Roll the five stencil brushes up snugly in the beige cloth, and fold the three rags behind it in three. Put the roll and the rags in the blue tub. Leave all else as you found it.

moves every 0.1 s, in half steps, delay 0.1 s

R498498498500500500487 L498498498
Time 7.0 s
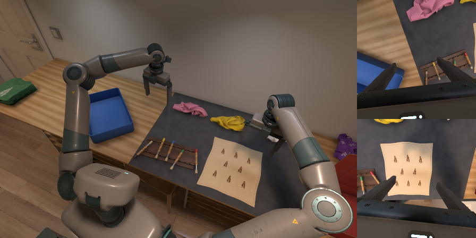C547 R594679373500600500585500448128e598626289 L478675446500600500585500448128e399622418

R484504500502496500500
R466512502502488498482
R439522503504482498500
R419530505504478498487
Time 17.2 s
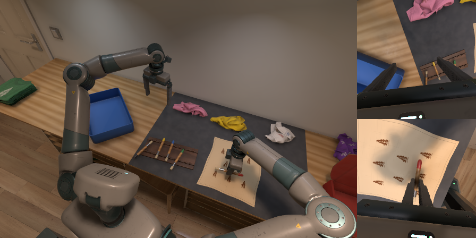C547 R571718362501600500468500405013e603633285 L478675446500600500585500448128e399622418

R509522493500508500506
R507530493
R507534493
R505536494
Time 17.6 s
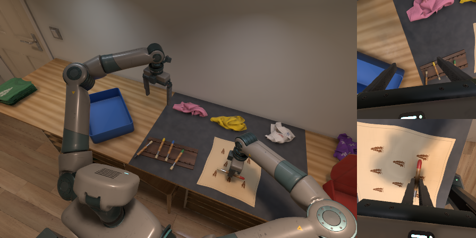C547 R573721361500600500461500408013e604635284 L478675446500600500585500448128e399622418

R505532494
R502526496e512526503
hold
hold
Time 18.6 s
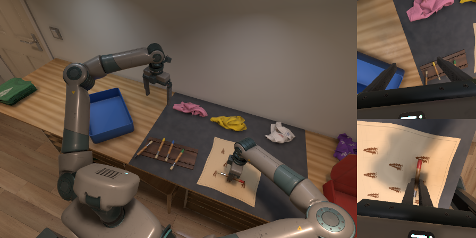C547 R574728360500600500460500408013e606640284 L478675446500600500585500448128e399622418

R498498500500500500506
hold
hold
R500498498
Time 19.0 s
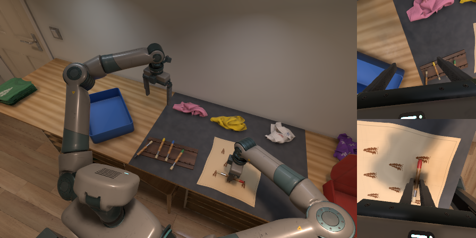C547 R574728360500600500461500408019e606640284 L478675446500600500585500448128e399622418

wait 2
R498490498
R498482498
R498474498
R498468498
R498466500
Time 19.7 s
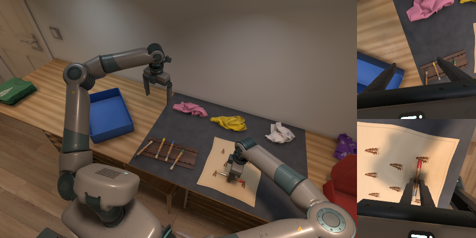C547 R574726360500600500461500408019e606639283 L478675446500600500585500448128e399622418

R496468500500498500500
R487476505500488500500
R479484508500474500500
R468488513500466500500e491492527
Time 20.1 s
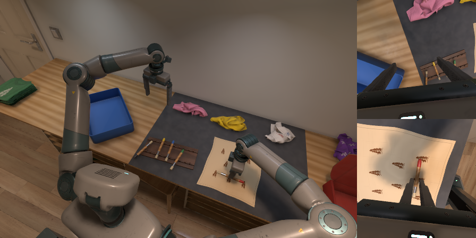C547 R574721360500600500462500407019e605638283 L478675446500600500585500448128e399622418

R458490516500462500503e491490531
R452490519500460500500e488490539
R445492520500460500500e485490545
R441492522500460500500
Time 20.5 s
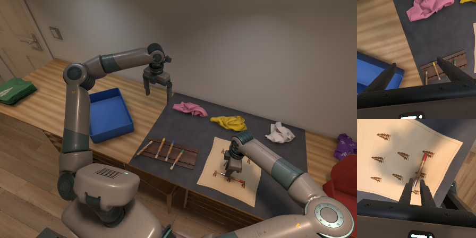C547 R568720363500600500481500402022e604636287 L478675446500600500585500448128e399622418

R435492523500460500500
R431492527500460500500
R429492528500460500503
R427494528500460502500e473490563
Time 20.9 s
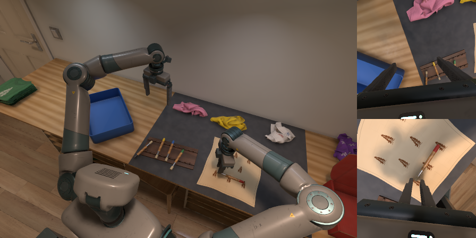C547 R558719367501600500504500400022e600634295 L478675446500600500585500448128e399622417

R424494530500460502500
R422494530502460502500
R422492532502460500500
R422494532502460500500
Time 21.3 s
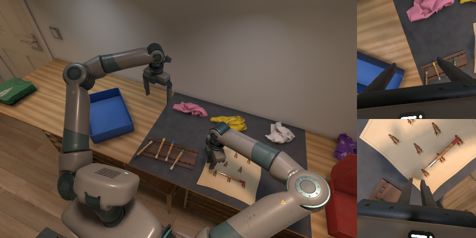C547 R546718372500600500526500403025e596632305 L478675446500600500585500448128e399622418

R422494532500460500503e460496568
R422494530500460500500e459496566
R424494530500460500500e459498564
R427494528500460500500e461500560
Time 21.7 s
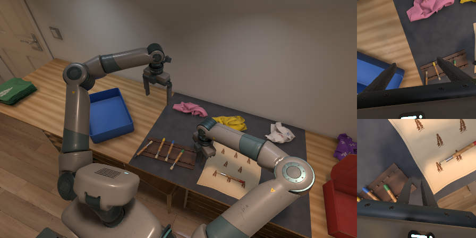C547 R534717377500600500547500412028e590631316 L478676446500600500585500448128e399622418

R431496527500460502500e461504558
R435496525500460502500
R437496523502460502503
R443494522502460500500
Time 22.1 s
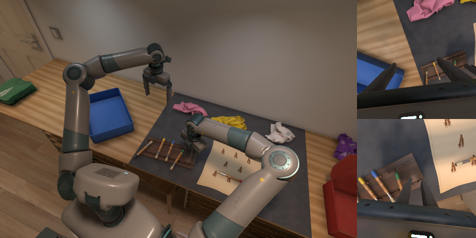C547 R522717382500600499566499425028e583631325 L478675446500600500585500448128e399622417

R447496520502460500500
R454496517500460500500
R462498514500462500500
R473504509500472500500
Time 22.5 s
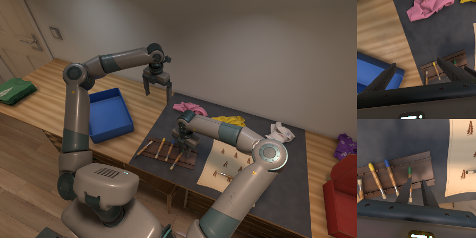C547 R514716385500600500581500441031e578632332 L478675446500600500585500448128e399622417

R483512504
R492520501
R496526502
R498528500e499514510
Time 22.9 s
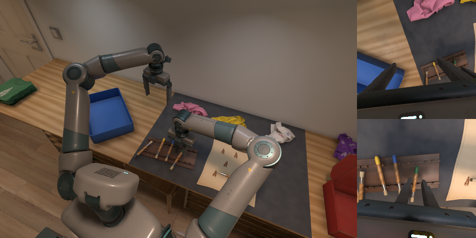C547 R510718387500600500587500451031e576634336 L478676446500600500585500448128e399622417

R496530500e499512510
R496528500
R496522500
R500514498
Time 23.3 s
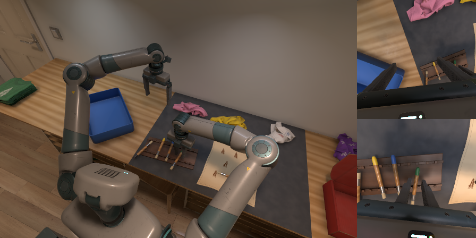C547 R509723387500600500587500451031e575636337 L478675446500600500585500448128e399622417

hold
hold
hold
hold
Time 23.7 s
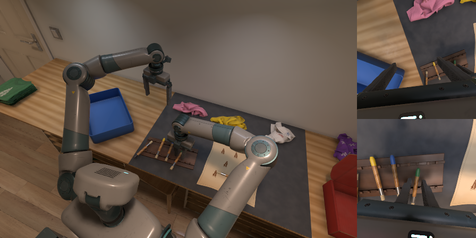C547 R509725387500600500587500451031e575637338 L478676446500600500585500448128e399622417

R498498498500500500496
hold
R500498498500500500496
hold
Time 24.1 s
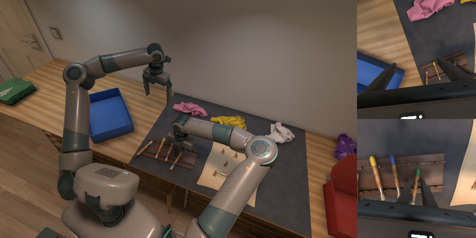C547 R509725387500600500587500451023e575637338 L478676446500600500585500448128e399622418

R500500498500500500496
hold
R500498498502500500496
hold
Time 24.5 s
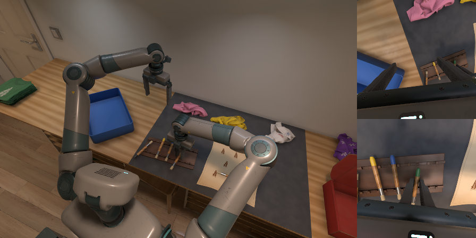C547 R509725387500600500587500451015e575637338 L478676446500600500585500448128e399622418

R500498496500500500496
hold
hold
R500498498500500500497
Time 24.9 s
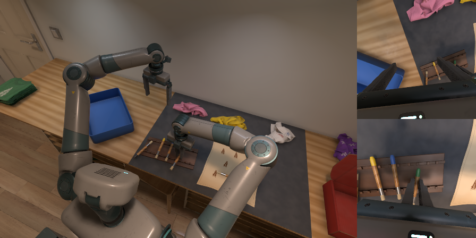C547 R509725387500600500587500451013e575637338 L478676446500600500585500448128e399622418

R500498498500500500497
R500498498502500500497
R500498498502500500497
R500498498500500500497
R500498498500500500497
R500498498500500500497
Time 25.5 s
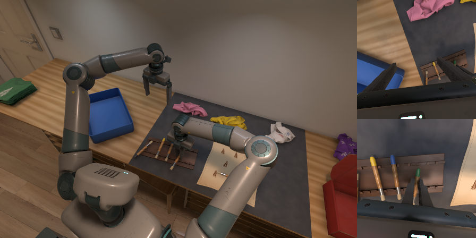C547 R509725387500600500587500451013e575637338 L478675446500600500585500448128e399622418

R500498496500500500497
R500490496500500500497
R500480496500500500497
R502470496500500500497
R502464496500500500497
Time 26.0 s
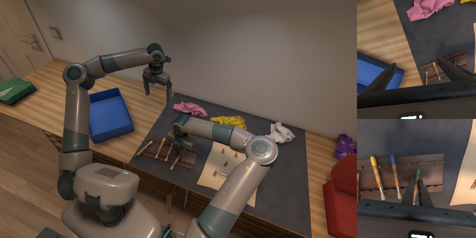C547 R509724387500600500587500451013e575637338 L478676446500600500585500448128e399622418

R504462496500500500497
R505466494500502500497
R515476492500512500497
R525488489500524500497
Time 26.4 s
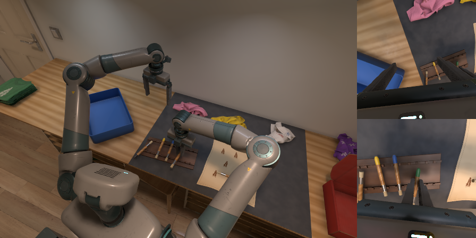C547 R510718387500600500587500451013e575634336 L478675446500600500585500448128e399622418

R538494486500534500497e521490470
R546498483500538500506e528492465
R555500480500540500500e533492459
R559500478500540500500
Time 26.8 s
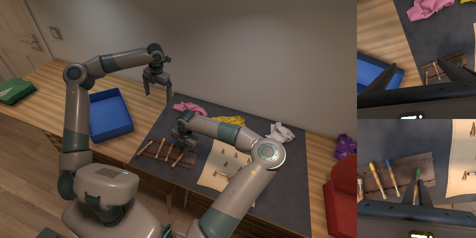C547 R515717385500600500579500438013e578632332 L478676446500600500585500448128e399622417

R565500477500540500500
R569500475500540500500
R575500474500540500500
R577500472500540500500e541502442
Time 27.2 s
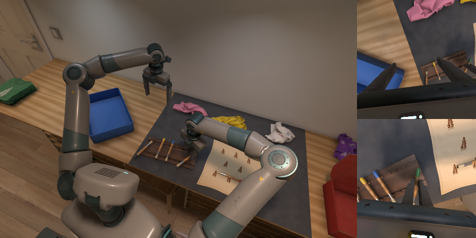C547 R525717382500600500563500422013e584632324 L478675446500600500585500448128e399622418

R579500472500540498500
R581500473500540498500
R583500473500540498500
R586500471500540500500
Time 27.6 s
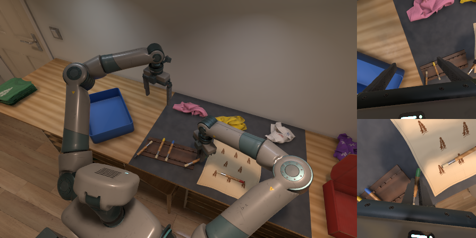C547 R538717378500600500544500410013e591632314 L478676446500600500585500448128e399622418

R586500471500540500500e535510439
R584502471500540500500e531510441
R581500473500540498500e528508445
R579502472500540498500e526512446
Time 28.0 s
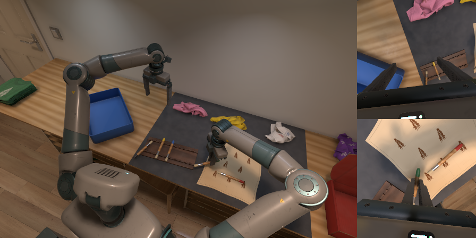C547 R552718374500600500523500403013e597634304 L478675446500600500585500448128e399622418

R577502474500540498500e524512450
R575502474500540500500e521512452
R571500476500540500500
R567500477500540500500
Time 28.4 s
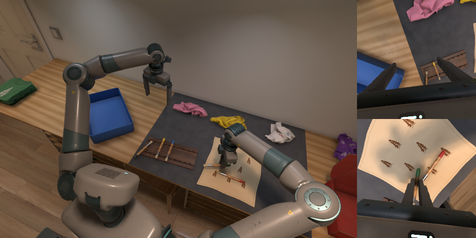C547 R564718370500600500500500400013e601635295 L478675446500600500585500448128e399622418

R563502479500540500500
R556502480500540498500
R550502481500540498500
R542502484500538498500
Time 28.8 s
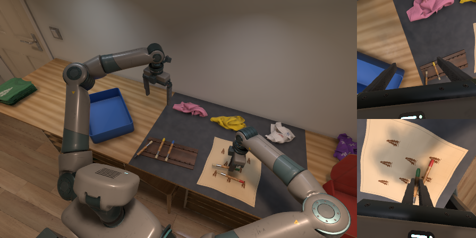C547 R575719367500600500478500402013e604637288 L478675446500600500585500448128e399622418

R530506487500528500500
R517510492
R509516493e502504500
R505520494
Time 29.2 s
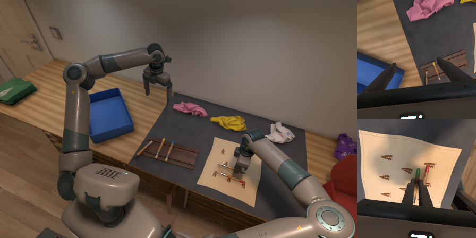C547 R581720365500600500461500408013e605639284 L478675446500600500585500448128e399622418

R503522494
R502524496
R502524496
R502524496
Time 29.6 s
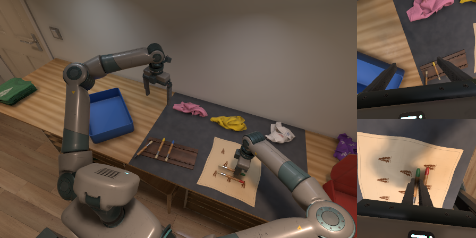C547 R582724365500600500461500408013e606640284 L478675446500600500585500448128e399622418

R502520496
R500516498
R500510498
hold
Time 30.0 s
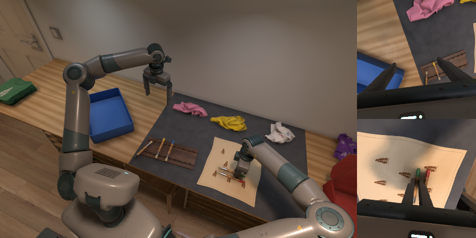C547 R582727364500600500461500408013e607641284 L478675446500600500585500448128e399622418

hold
hold
R498498498500500500510
R498498498500500500505
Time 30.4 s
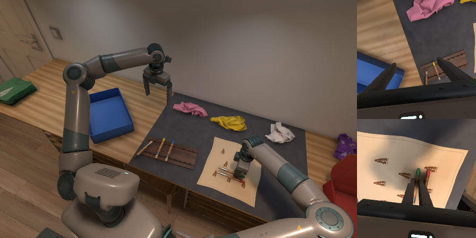C547 R582728364500600500461500408013e607642284 L478675446500600500585500448128e399622418

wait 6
R498498500
hold
hold
R498490500
R498482500
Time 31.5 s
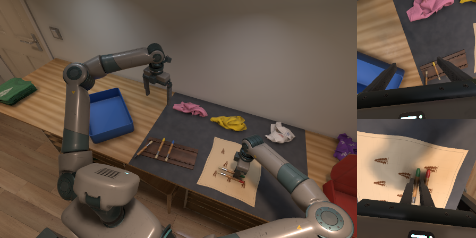C547 R582728364500600500461500408018e607642284 L478675446500600500585500448128e399622418

R498472500
R498468498
R498466498
R496470500500498500500
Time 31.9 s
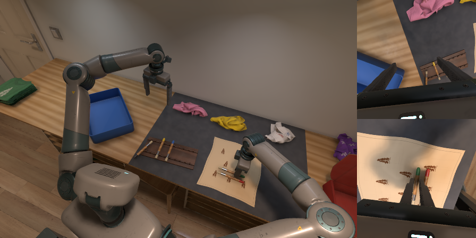C547 R582724364500600500461500408018e606641284 L478675446500600500585500448128e399622418

R486476502500488500500
R473484507500474500500e490488521
R459488512500464500500
R450490517500458500503
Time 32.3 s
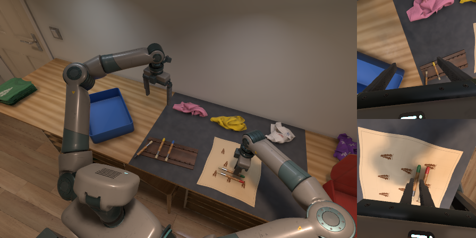C547 R580721365500600500468500405018e606639284 L478675446500600500585500448128e399622418

R442490520500458500500
R435492523500458500500
R429492524500458500500
R423492526500456500500
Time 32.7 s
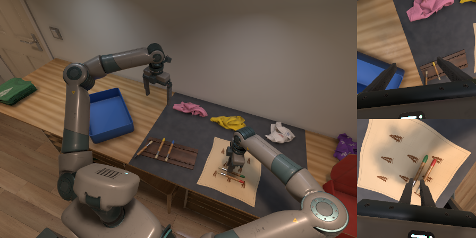C547 R571720368500600500492500400021e604637290 L478675446500600500585500448128e399622418

R417492527500456500500e473484561
R412492529500456500503
R410492530500458500500
R408492530500458500500
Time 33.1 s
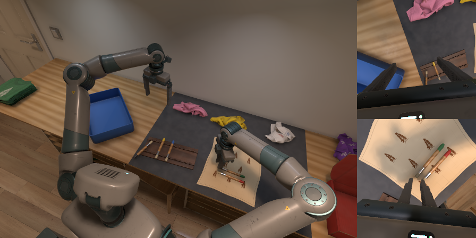C547 R558719373500600500516500401024e600635299 L478675446500600500585500448128e399622418

R406494532500458500500
R404494532502458502500e460492572
R402494532502458502500
R402494532500456502503
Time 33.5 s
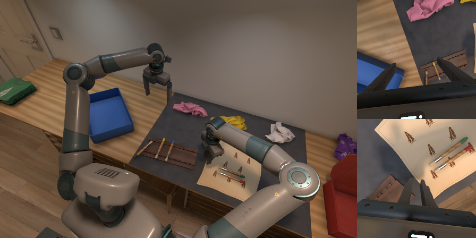C547 R543718378500600500539500408024e594633311 L478675446500600500585500448128e399622417

R402494532500456500500
R404494534500456500503
R406494532502458500500e446500571
R408496530500458502500e446500567
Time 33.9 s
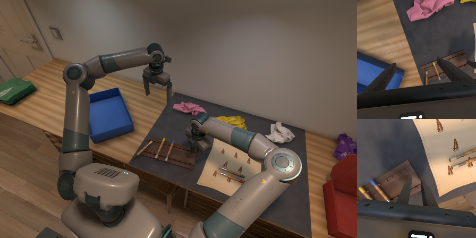C547 R527717384501600500560499420028e586632323 L478676446500600500585500448128e399622418

R412496529500458502500
R417496527500458502500
R421496526502458500500
R425494526502458500503
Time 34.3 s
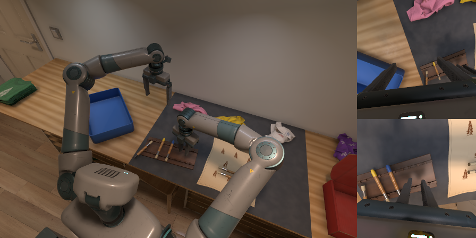C547 R513717389500600499577500436028e576632333 L478675446500600500585500448128e399622417

R431494523502456500500
R437496521500456500500
R446496518500456500500e462512538
R454498515500460502500
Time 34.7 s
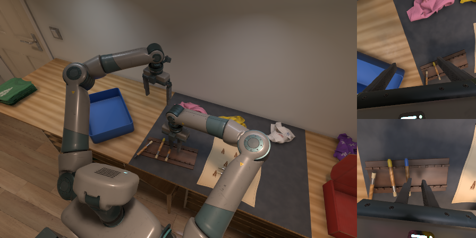C547 R502716393500600500590499457031e569634341 L478676446500600500585500448128e399622418

R467504508500472502500
R481512504
R492520501502494500500
R496526500
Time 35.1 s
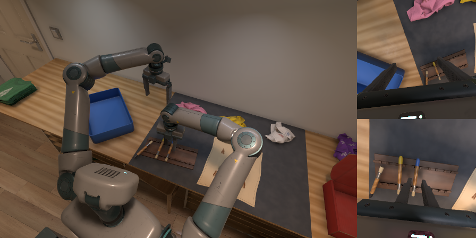C547 R497717395500600499596500471031e564635346 L478676446500600500585500448128e399622417

R496528500
R496530500
R496528500
R498524498
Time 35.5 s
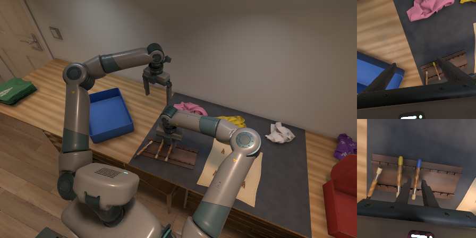C547 R496722395500600500596500472031e564638347 L478675446500600500585500448128e399622417

R500514498
hold
hold
hold
